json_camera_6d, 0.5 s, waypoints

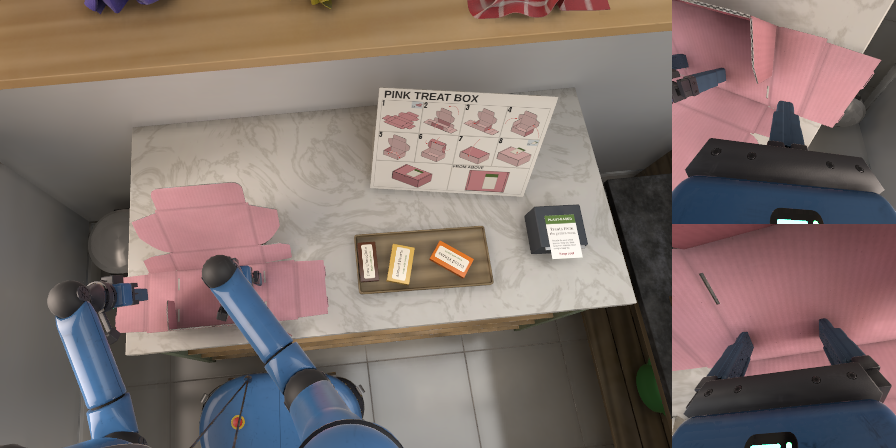R -251 149 1295, -1 20 98, -100 8 -2, 93. L -468 171 1207, 27 10 96, -95 17 25, 0. Base. Camera 1292, 0 -31 -95
{"right": {"position": [-0.251, 0.149, 1.295], "rotation": [0.082, 0.976, -0.203, -0.997, 0.079, -0.023], "gripper": 0.093}, "left": {"position": [-0.468, 0.171, 1.207], "rotation": [0.141, 0.980, -0.137, -0.952, 0.172, 0.253], "gripper": 0.000}, "base": [0.000, 0.000, 0.000]}

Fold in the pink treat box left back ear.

{"right": {"position": [-0.249, 0.156, 1.307], "rotation": [0.088, 0.974, -0.210, -0.996, 0.084, -0.028], "gripper": 0.094}, "left": {"position": [-0.518, 0.103, 1.268], "rotation": [0.113, 0.956, -0.272, -0.806, 0.248, 0.538], "gripper": 0.000}, "base": [0.000, 0.000, 0.000]}
